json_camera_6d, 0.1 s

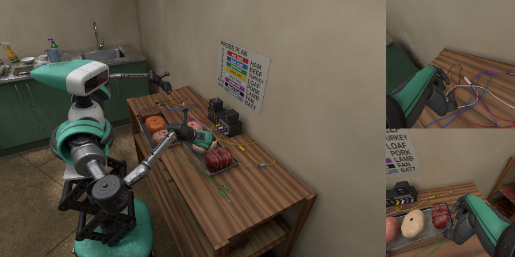R 49 58 1074, 2 32 95, 100 7 -5, 11, tips 17 28 106, 17 66 108, 6 44 74, -10 40 66, -21 39 60. L -169 -265 1732, 40 79 46, -17 56 -81, 11, tips 17 -28 106, 17 -66 108, 6 -44 74, -10 -40 66, -21 -39 60. Base. Camera 905, 0 -82 -57
{"right": {"position": [0.049, 0.058, 1.074], "rotation": [0.077, -0.946, 0.314, 0.997, 0.066, -0.045], "gripper": 0.011, "thumb": [0.017, 0.028, 0.106], "index": [0.017, 0.066, 0.108], "middle": [0.006, 0.044, 0.074], "ring": [-0.010, 0.040, 0.066], "little": [-0.021, 0.039, 0.060]}, "left": {"position": [-0.169, -0.265, 1.732], "rotation": [0.901, -0.242, -0.361, -0.173, 0.562, -0.809], "gripper": 0.011, "thumb": [0.017, -0.028, 0.106], "index": [0.017, -0.066, 0.108], "middle": [0.006, -0.044, 0.074], "ring": [-0.010, -0.040, 0.066], "little": [-0.021, -0.039, 0.060]}, "base": [0.000, 0.000, 0.000]}

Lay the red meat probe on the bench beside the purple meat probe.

{"right": {"position": [0.048, 0.057, 1.075], "rotation": [0.077, -0.946, 0.316, 0.997, 0.065, -0.046], "gripper": 0.012, "thumb": [0.017, 0.028, 0.107], "index": [0.018, 0.066, 0.108], "middle": [0.006, 0.044, 0.074], "ring": [-0.010, 0.040, 0.066], "little": [-0.021, 0.039, 0.059]}, "left": {"position": [-0.170, -0.266, 1.733], "rotation": [0.899, -0.244, -0.362, -0.174, 0.561, -0.809], "gripper": 0.011, "thumb": [0.016, -0.028, 0.106], "index": [0.017, -0.066, 0.108], "middle": [0.006, -0.043, 0.074], "ring": [-0.010, -0.040, 0.066], "little": [-0.021, -0.039, 0.059]}, "base": [0.000, -0.005, -0.023]}
